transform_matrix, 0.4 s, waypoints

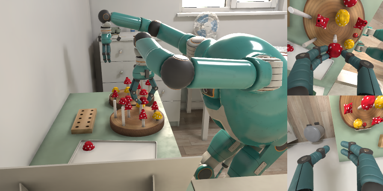R 506 -526 203, -1 0 -100, 29 96 0, 28, tips 0 -23 146, 12 22 146, -12 22 146. L 432 -28 141, 1 1 -100, -99 -11 -1, 31, tips 0 24 145, 12 -26 147, -12 -23 146. Base. Camera 677 874 528, -24 -90 -37, -96 27 -1
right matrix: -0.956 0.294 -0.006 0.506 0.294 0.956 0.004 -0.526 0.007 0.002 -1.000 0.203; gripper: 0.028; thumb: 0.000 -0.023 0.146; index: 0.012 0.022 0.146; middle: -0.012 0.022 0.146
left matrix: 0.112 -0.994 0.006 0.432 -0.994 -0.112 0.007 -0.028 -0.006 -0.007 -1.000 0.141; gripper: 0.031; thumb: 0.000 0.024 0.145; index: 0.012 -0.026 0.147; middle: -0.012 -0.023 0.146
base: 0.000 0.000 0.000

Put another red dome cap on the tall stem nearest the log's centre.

right thumb: 0.000 -0.024 0.146; middle: -0.012 0.023 0.147
left matrix: 0.111 -0.994 0.006 0.433 -0.994 -0.111 0.007 -0.038 -0.006 -0.007 -1.000 0.141; gripper: 0.016; thumb: 0.000 0.019 0.144; index: 0.012 -0.022 0.146; middle: -0.012 -0.021 0.146
